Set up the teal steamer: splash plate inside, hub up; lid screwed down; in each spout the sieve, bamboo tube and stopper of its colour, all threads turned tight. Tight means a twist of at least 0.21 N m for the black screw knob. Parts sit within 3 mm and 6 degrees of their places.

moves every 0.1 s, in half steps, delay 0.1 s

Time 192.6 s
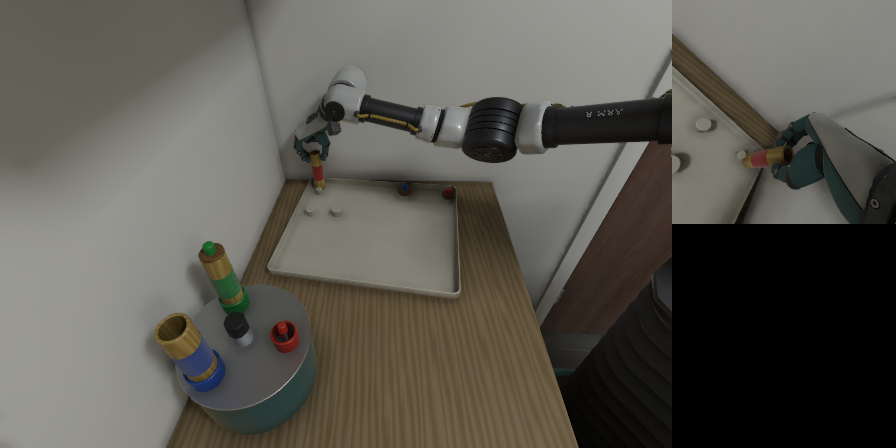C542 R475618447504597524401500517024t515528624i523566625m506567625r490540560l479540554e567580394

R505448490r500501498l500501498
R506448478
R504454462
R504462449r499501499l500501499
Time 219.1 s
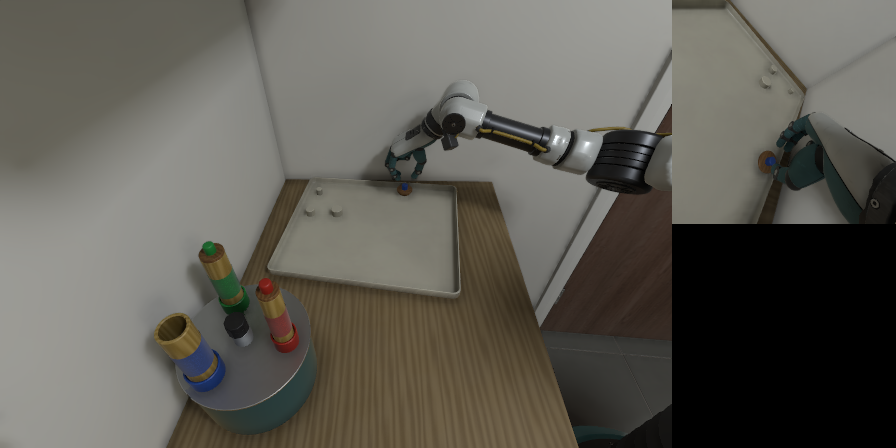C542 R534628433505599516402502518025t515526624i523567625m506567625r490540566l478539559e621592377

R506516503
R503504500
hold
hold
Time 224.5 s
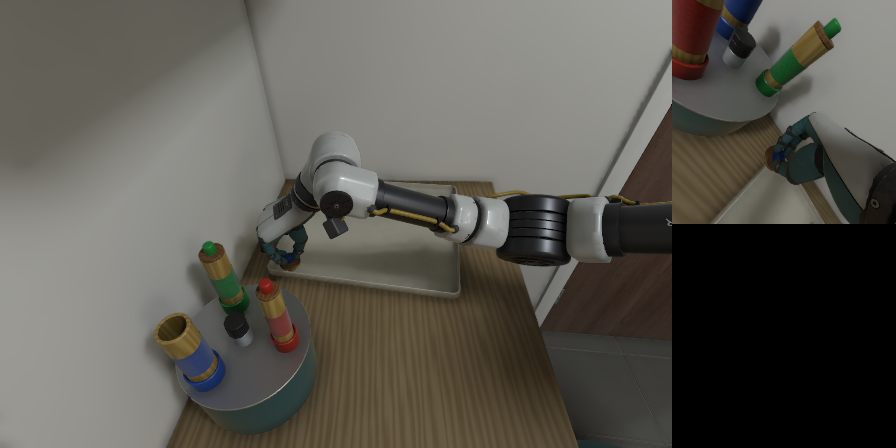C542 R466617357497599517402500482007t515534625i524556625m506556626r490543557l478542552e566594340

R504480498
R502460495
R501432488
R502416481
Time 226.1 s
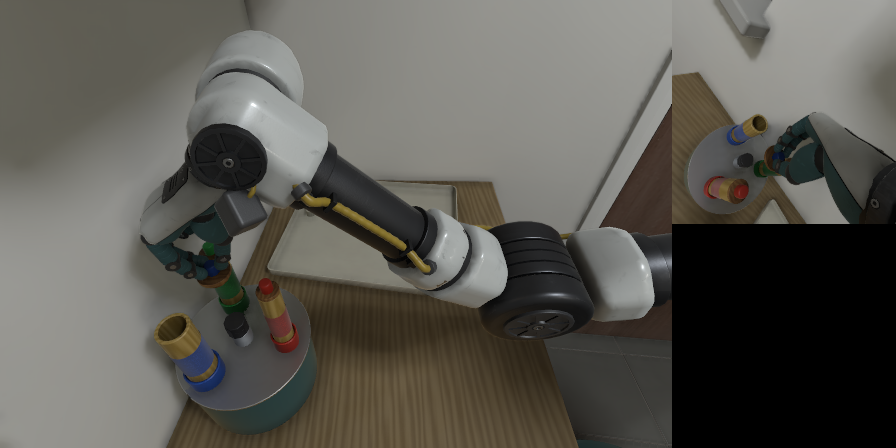C542 R453573313497599517402500482007t515534625i524556625m506556626r490543557l478542552e542573302

R457502445t498510497i499497499l500500499
R466508456t499511496i499496498m500492496
R480516472
R491522485t499509497i499498499m499493497
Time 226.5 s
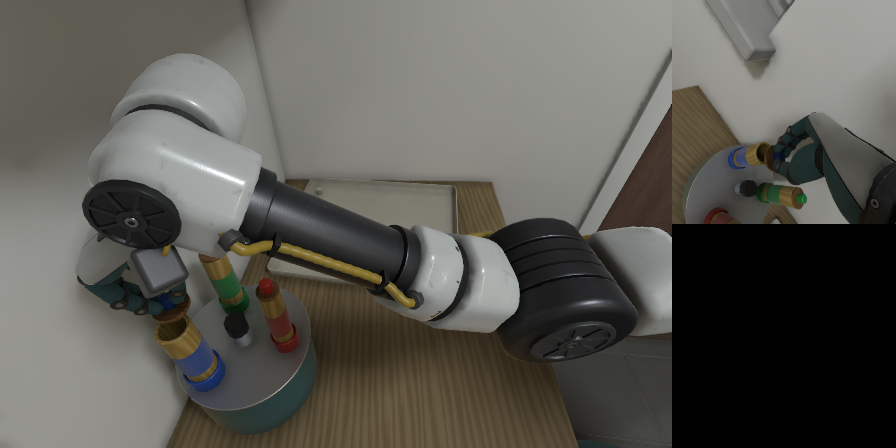C542 R445575303497599517402500482007t515534624i524556625m507556625r490543556l478542551e539564292

R497516493t499508498i500499500m499494497
hold
hold
Ri499498499
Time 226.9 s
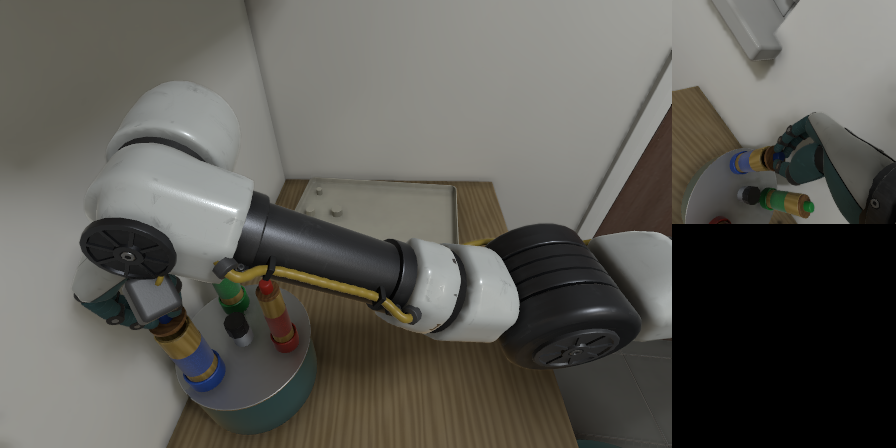C542 R444578302497599517402500482007t514534624i524556625m506556625r490543556l478542551e540564291

hold
R504498498498500496500
R502498499496500491500
R502502499494500492500
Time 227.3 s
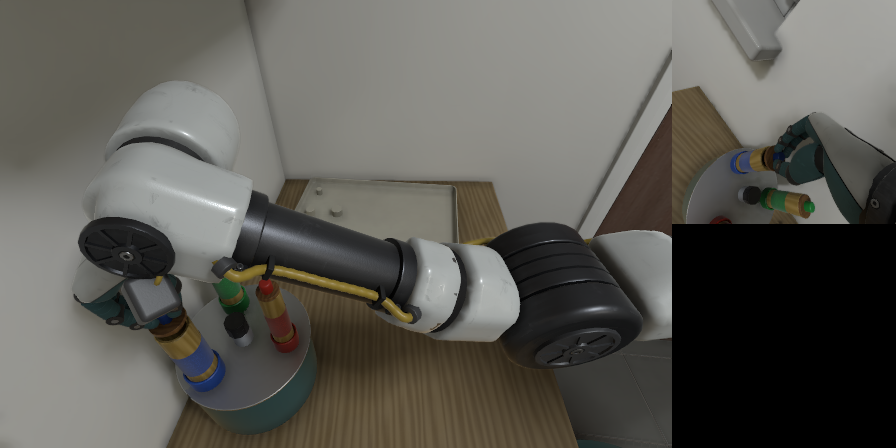C542 R444578302498599516402501482007t514534624i523556625m506556625r490543556l478542551e540564291

R502506499496500495500
R504514498
R504514498
R504514498
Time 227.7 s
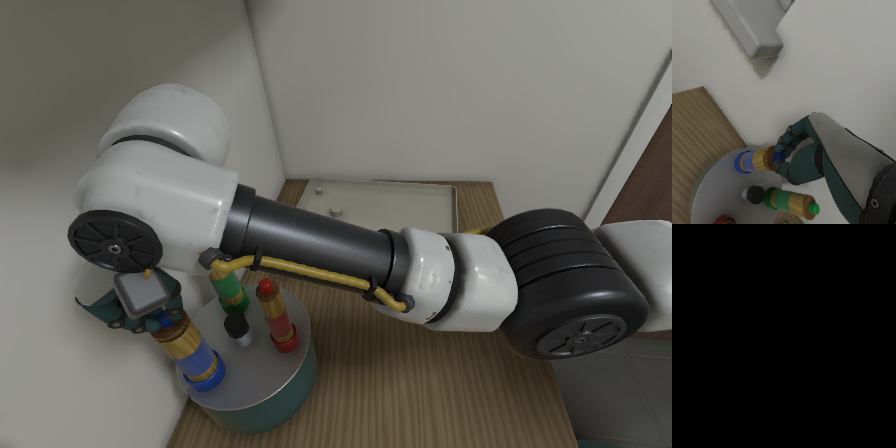C542 R443580302501599514402504482007t514534624i523556625m506556625r490543556l478542551e539560292

R504516498
R504520498t500510497m500493497
R504522498t500511497i500497499
R504524498
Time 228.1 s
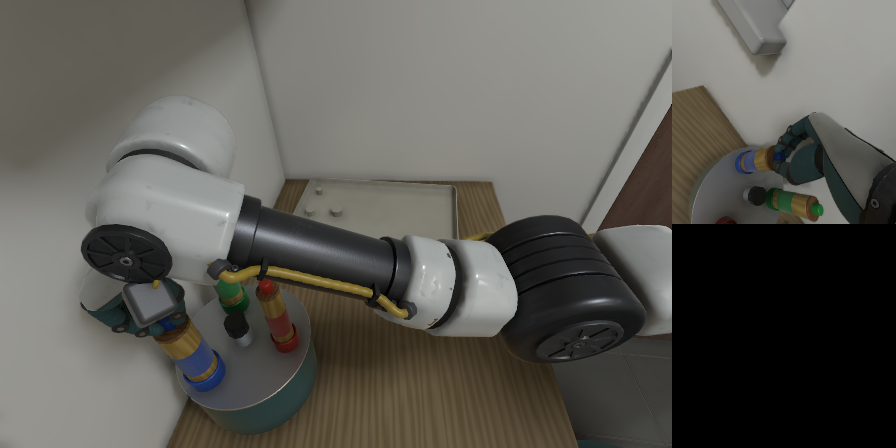C542 R443582302500599514402503482007t514534624i523556625m506556625r490543556l478542551e539562292

hold
hold
R504510498500500496500t502513496i499497499m499494498
R504500498t501510497m500496499
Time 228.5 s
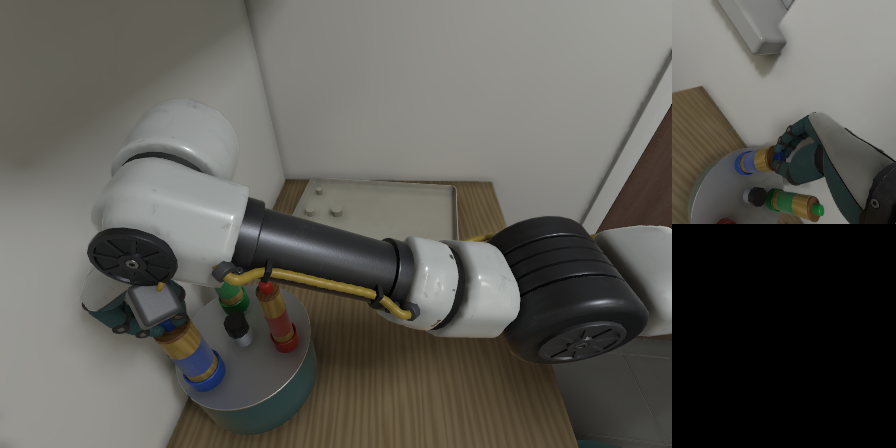C542 R443582302499599514402502482007t514533624i524555624m506556624r490543556l478542551e539563292

R504496498t500503499i500499500m500498500
R504496498t500499500i500501500m500501500
Rt500497500i500503500m500503500
R505492497t500495500i500505500m500505500
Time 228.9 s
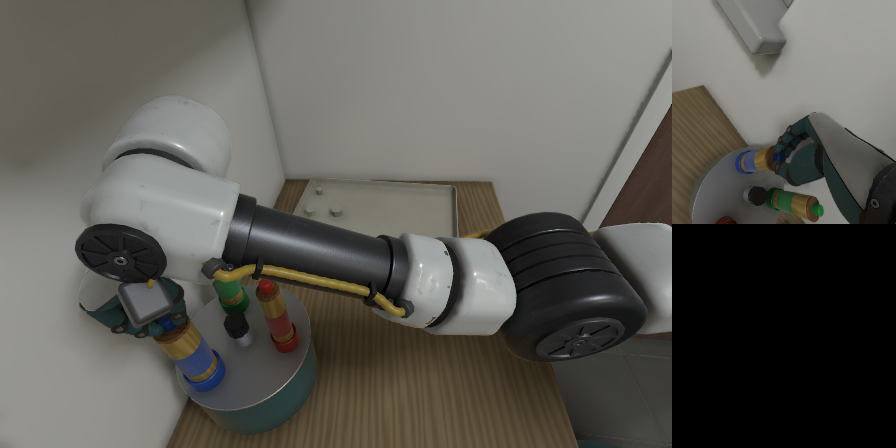C542 R443582302501599514402504482009t514532625i524556624m506556625r490543556l478542551e539561292

R505482497t500493500i500510501m500511500r500500503l500498504
R506470499t500496500i500511501m500508500r500499503l500499503
R513462499t501489500i500516501m500515501r500498507l501498505
R522458496l500500503
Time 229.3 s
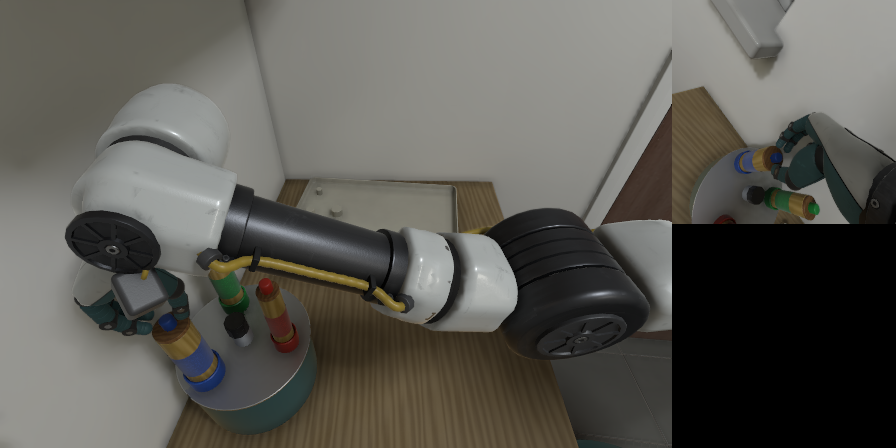C542 R443579302501599514402504482027t514525625i524567625m506567625r490542559l478540554e539560291

R539458493i500507500r500500504l500500503
R555460490r500500502l500500502
R576464488r500500502
R591462486l501500501
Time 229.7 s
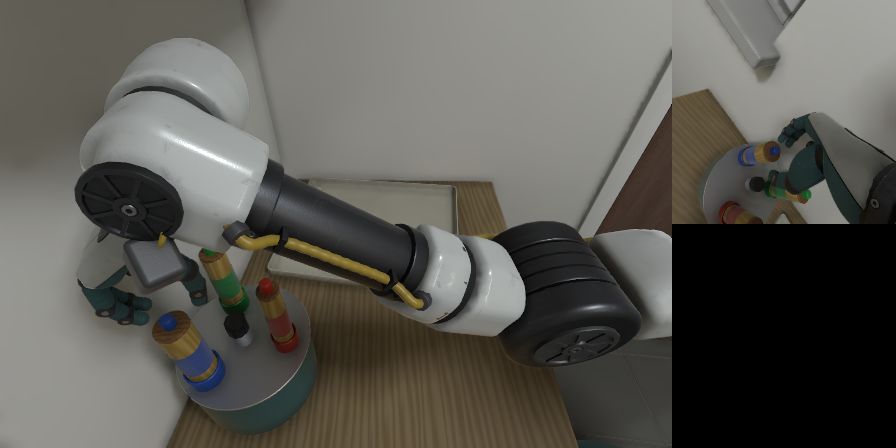C542 R451572300501599514402503482045t515517625i524577625m506577626r490541564l478540558e539564291

R593466487r500500501l501500501
R583470488
R564480490l500499501
R545486492
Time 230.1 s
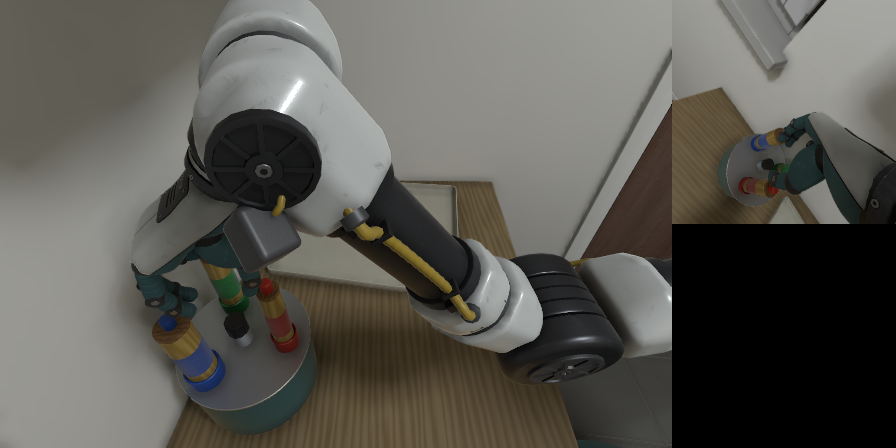C542 R466566298500599514402503482045t515516625i524577625m506577626r490541566l479540559e542574292

R524492495
hold
hold
hold
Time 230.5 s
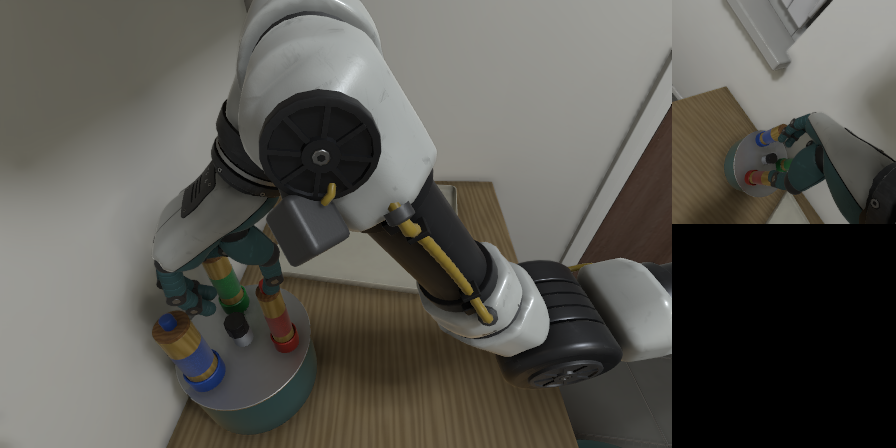C542 R470565298501599514402504482045t515516625i524577625m506577626r490541566l479539559e542577292

hold
hold
hold
hold
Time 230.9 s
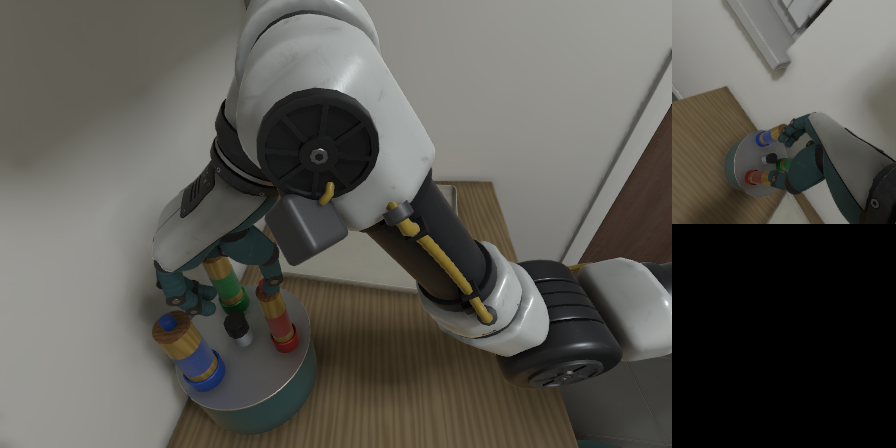C542 R470565298501599514402504482045t515516625i524577625m506577626r490541566l479539559e542577292

hold
hold
hold
hold
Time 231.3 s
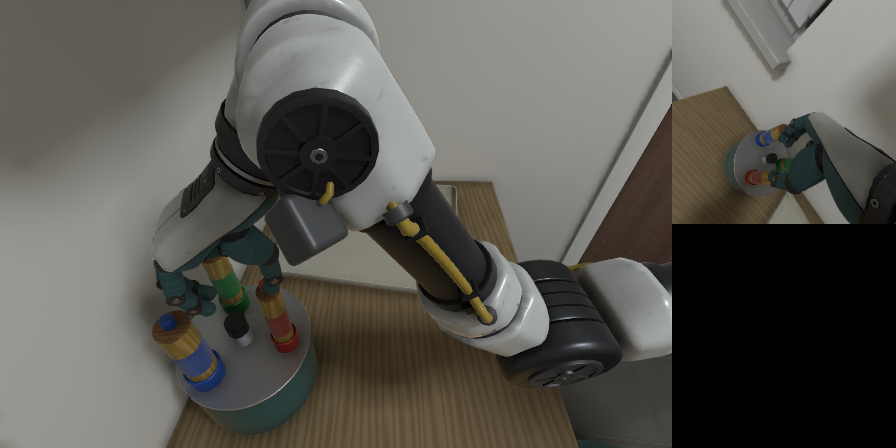C542 R470565298501599514402504482045t515516625i524577625m506577626r490541566l479539559e542577292

done
